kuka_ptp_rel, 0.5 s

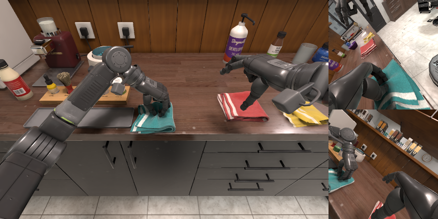R joints 135 72 -113 136 57 -47 61, 457 -190 1086, 44 18 -88, 81 33 48, 94, tips 15 -7 124, 24 101 125, 7 101 125, -10 41 66, -21 39 60. L joints 69 18 -44 82 82 -91 -38, 514 24 936, 0 -1 -100, 0 100 -1, 4, tips 17 -40 122, 23 -59 125, 5 -58 124, -10 -43 56, -22 -42 51. Torso joints 241. Base. Head 0 39. Camera 121 -2 1332, 72 0 -70, 0 -100 0

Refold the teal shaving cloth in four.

R: PTP_REL {A1 0.04, A2 0.17, A3 -0.01, A4 0.11, A5 0.01, A6 0.00, A7 -0.06}
R: GRIP(93.2)
L: PTP_REL {A1 3.03, A2 -0.58, A3 0.97, A4 -0.42, A5 1.32, A6 -2.36, A7 1.74}
L: GRIP(0.0)
L: SET_thumb({thumb_x 0.1, thumb_y -1.0, thumb_z -0.2})
